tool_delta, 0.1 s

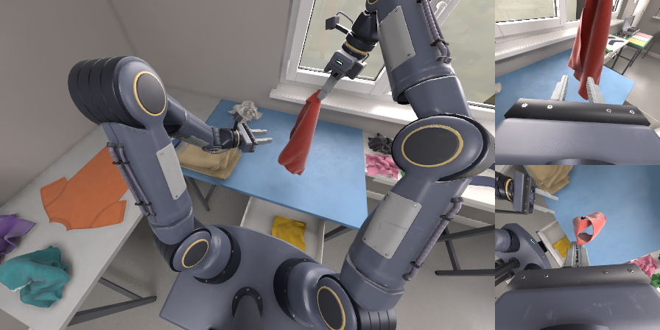R 229 298 458, -23 97 4, 70 14 71, 2. L 74 480 457, 88 31 36, 38 0 -93, 36. Base. Camera 1555, 0 83 56, 100 0 0

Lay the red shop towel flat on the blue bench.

R500500500500500500498 L516498516500500500497 B500500500
